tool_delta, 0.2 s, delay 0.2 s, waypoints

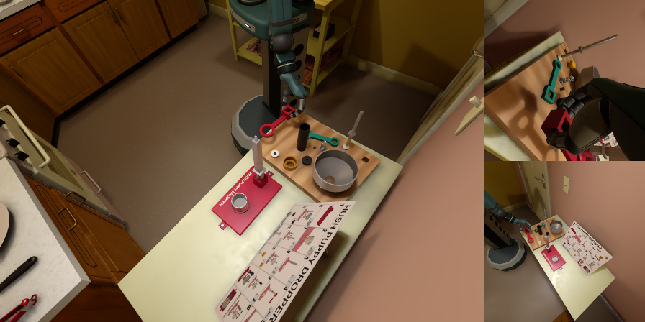R 102 683 627, -30 91 -27, 67 0 -74, 30, tips 15 23 124, 24 68 125, 6 67 126. Base. Camera 788, -10 85 52, 99 11 0

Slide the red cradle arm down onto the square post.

R435525442499500499485t505540483i497479493m500479491 B500500500
